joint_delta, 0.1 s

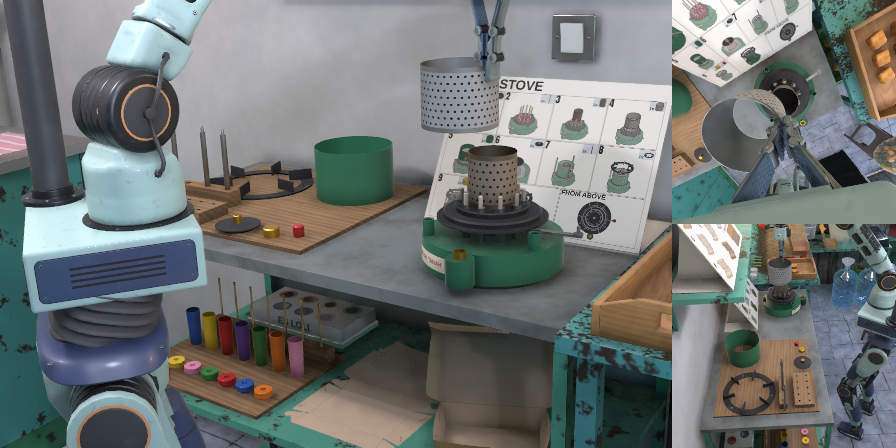R joints -25 35 -29 66 17 84 -25, 597 81 1191, -1 0 -100, 39 -92 -1, 1. Torso joints 427. Base. Camera -43 -1182 1408, 27 91 -31, 95 -30 -5

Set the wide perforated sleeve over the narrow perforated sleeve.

R555534506453510511462499 B500500500
